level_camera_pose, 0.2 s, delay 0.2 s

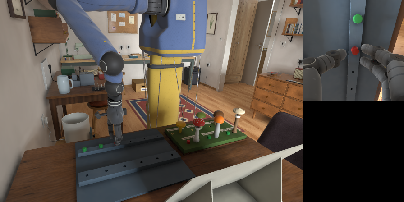R -153 479 734, -3 99 10, -38 -11 92, 30, tips 0 -27 176, 15 25 178, -15 26 178. Base. Camera 1293, 1 36 93, 100 -3 0
R462620434497599510462489592030t500500500i500500500m500500500 B500500500

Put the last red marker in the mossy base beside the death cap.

R461624434497599510462490592017t500507500i500493500m500493500
